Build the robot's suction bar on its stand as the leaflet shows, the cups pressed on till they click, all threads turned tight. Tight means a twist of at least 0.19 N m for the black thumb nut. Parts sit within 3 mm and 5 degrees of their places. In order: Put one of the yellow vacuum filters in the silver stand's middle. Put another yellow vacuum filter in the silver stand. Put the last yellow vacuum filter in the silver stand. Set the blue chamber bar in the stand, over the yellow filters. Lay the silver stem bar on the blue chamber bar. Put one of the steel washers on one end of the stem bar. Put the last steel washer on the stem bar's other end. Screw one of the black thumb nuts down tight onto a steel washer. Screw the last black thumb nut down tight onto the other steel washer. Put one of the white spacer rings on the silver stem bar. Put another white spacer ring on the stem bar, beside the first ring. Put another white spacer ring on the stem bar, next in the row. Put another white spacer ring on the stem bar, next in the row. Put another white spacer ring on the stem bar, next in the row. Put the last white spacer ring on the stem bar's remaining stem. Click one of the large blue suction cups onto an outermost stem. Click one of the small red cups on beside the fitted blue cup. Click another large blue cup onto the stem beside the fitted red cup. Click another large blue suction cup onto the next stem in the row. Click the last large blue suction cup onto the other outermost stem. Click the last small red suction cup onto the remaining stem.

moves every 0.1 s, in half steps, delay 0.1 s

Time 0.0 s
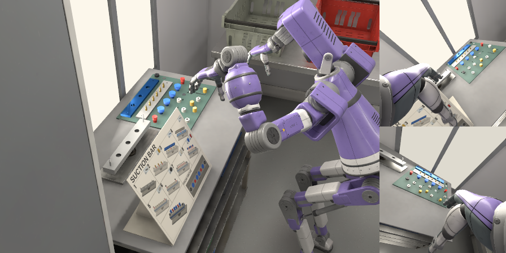C538 R575754670500600500416500554096t515488623i521606624m504606625r487607622e631712724 L519732589500600500584500446096t515512623i521394624m504394625r487393622e563736529

hold
R500494500e494506502 L500494500
R500482500e486510503 L502482499e494492507
R502468499e484506502 L502468499e489484511
R502456499e485498499 L500456500500500500500e487476516
R500448500501500502500e486492497 L500446500e482472521
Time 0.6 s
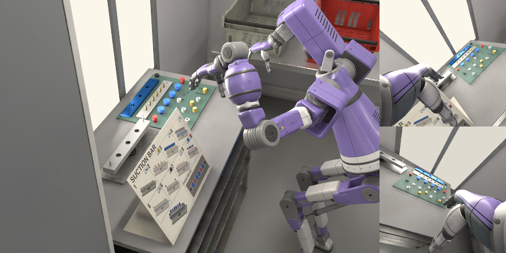C538 R575749670500600500416500554096t515488623i521606624m504606625r487607622e629713724 L520726589500600500584500446096t515512623i521394624m504394625r487393622e562734531

R500454500e490486495 L500454500e487472516
R500462500e492482496 L500462500e493472509
R500460500e492480496 L500460500e493468509
R500454500e492478495 L500454500e492466514
R500454500e492478495 L500454500e492466514
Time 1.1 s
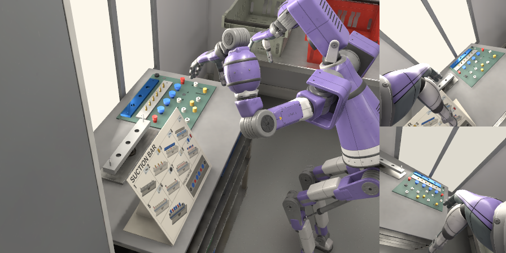C538 R575736670499600500416499554096t515488623i521606624m504606625r487607622e627709723 L520714589500600500584500446096t515512623i521394624m504394625r487393622e559726535

R498456501e491480493 L500454500e492466514
R498464501e491486493 L498464501e495470510
R498478501499500498500e492494495 L497478503e498480507
Re493504498 Le496496506
R500500500 L500500500
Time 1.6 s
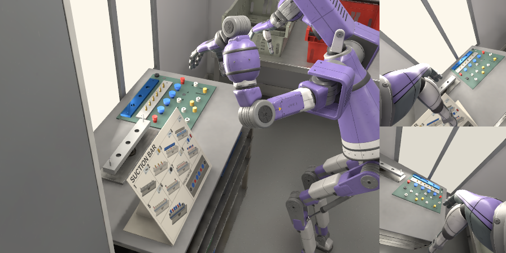C538 R575727670500600500416500554096t515488623i521606624m504606625r487607622e625705722 L519705589500600500584500446096t515512623i521394624m504394625r487393622e557718538

hold
hold
hold
B501500501
B504503508
